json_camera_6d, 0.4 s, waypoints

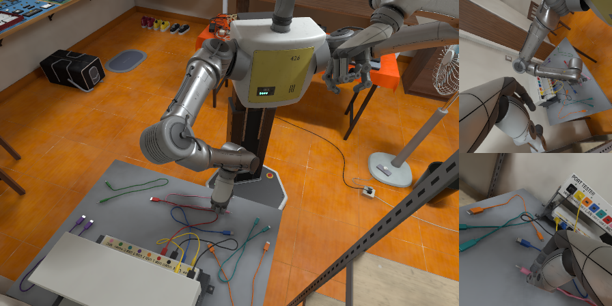R -23 220 986, -5 67 74, -34 69 -64, 0, tips 17 40 135, 18 59 136, 7 47 75, -11 44 66. L 283 -147 612, 7 94 34, 100 -8 3, 16, tips 16 -28 122, 17 -74 124, 7 -47 80, -11 -43 71. Base. Camera 923, 4 -65 -76
{"right": {"position": [-0.023, 0.220, 0.986], "rotation": [0.938, 0.288, -0.194, -0.343, 0.685, -0.643], "gripper": 0.000, "thumb": [0.017, 0.040, 0.135], "index": [0.018, 0.059, 0.136], "middle": [0.007, 0.047, 0.075], "ring": [-0.011, 0.044, 0.066]}, "left": {"position": [0.283, -0.147, 0.612], "rotation": [-0.053, -0.336, 0.940, 0.996, -0.085, 0.026], "gripper": 0.016, "thumb": [0.016, -0.028, 0.122], "index": [0.017, -0.074, 0.124], "middle": [0.007, -0.047, 0.080], "ring": [-0.011, -0.043, 0.071]}, "base": [0.000, 0.000, 0.000]}

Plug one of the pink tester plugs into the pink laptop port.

{"right": {"position": [-0.023, 0.226, 0.994], "rotation": [0.938, 0.288, -0.193, -0.343, 0.685, -0.643], "gripper": 0.000, "thumb": [0.017, 0.048, 0.133], "index": [0.019, 0.051, 0.133], "middle": [0.007, 0.047, 0.074], "ring": [-0.011, 0.044, 0.066]}, "left": {"position": [0.283, -0.147, 0.612], "rotation": [-0.053, -0.336, 0.940, 0.996, -0.084, 0.026], "gripper": 0.016, "thumb": [0.016, -0.028, 0.122], "index": [0.017, -0.074, 0.123], "middle": [0.007, -0.047, 0.080], "ring": [-0.011, -0.043, 0.071]}, "base": [0.000, 0.000, 0.000]}
